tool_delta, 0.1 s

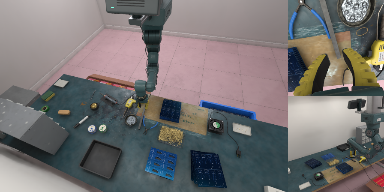R -62 833 553, 0 100 0, -97 0 23, 33. Base. Camera 913, -5 78 62, 100 6 0

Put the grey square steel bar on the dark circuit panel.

R500500515500500500499 B500500500
